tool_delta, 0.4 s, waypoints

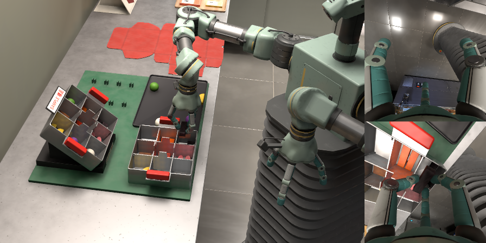R 61 1141 1524, 0 100 0, 99 0 -11, 27, tips 0 -23 147, 18 11 146, -18 11 146. L 321 948 1053, 0 100 0, -54 0 84, 142, tips 0 82 147, 71 -41 147, -71 -41 147. Base. Camera 1259, 3 59 81, 100 -4 0

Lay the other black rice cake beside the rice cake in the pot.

R499500503500500500485t500504499i498498499m501498500 L500500500 B500500500
